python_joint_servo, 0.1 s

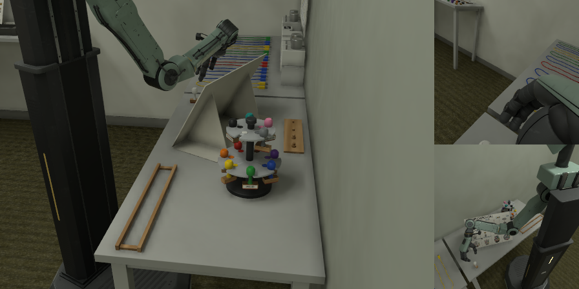R joints -78 26 85 39 -96 -32, 45 571 132, -27 -21 -94, -60 80 -1, 54, tips 20 20 149, 31 92 150, 9 92 150, -13 49 80. Torso joints 688. Base. Camera 1007 -879 728, -46 75 -47, 86 52 0
arm.servo_j([-1.356, 0.453, 1.492, 0.687, -1.674, -0.565])
arm.gripper.move(0.054)
arm.move_thumb(0.020, 0.020, 0.149)
arm.move_index(0.031, 0.092, 0.150)
arm.move_middle(0.009, 0.092, 0.150)
arm.move_ring(-0.013, 0.049, 0.080)
torso.move(0.688)
base.move(0.000, 0.000, 0.000)

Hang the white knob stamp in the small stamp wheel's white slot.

arm.servo_j([-1.368, 0.443, 1.452, 0.683, -1.632, -0.598])
arm.move_ring(-0.013, 0.049, 0.079)
